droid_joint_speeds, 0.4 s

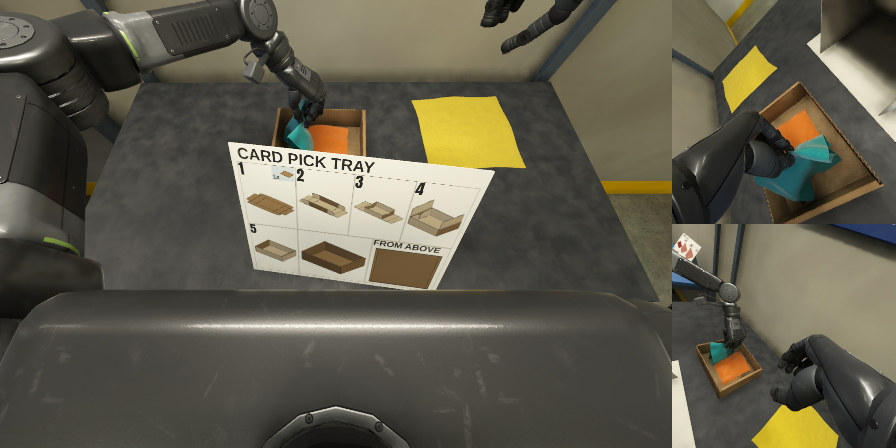R joints 125 75 -102 115 110 -51 15, 433 -228 374, 9 35 -93, 84 47 25, 29, tips 15 25 125, 21 69 126, 4 69 125, -13 70 121, -27 72 109. L joints 91 25 -101 70 116 -63 -55, 528 75 121, 0 17 -99, 4 98 17, 0, tips 16 -37 125, 22 -51 126, 3 -50 125, -13 -47 122, -27 -49 110. Torso joints 328. Base. Head 0 66. Camera 60 -2 575, 39 0 -92, 0 -100 0

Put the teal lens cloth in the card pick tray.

[0.00, 0.00, 0.00, 0.00, 0.00, 0.00, 0.00, 0.70, 0.000, 0.000, 0.000, 0.000, 0.000, 0.000, 0.000, 0.000, 0.000, 0.000, 0.000, 0.000, 0.000, 0.000, 0.000, -0.06, -0.16, -0.05, -0.09, -0.10, 0.06, 0.09, 1.00, 0.000, 0.000, 0.000, 0.000, 0.000, 0.000, 0.000, 0.000, 0.000, 0.000, 0.000, 0.000, 0.000, 0.000, 0.000, 0.000, 0.000, 0.000, 0.000, 0.00, 0.00]
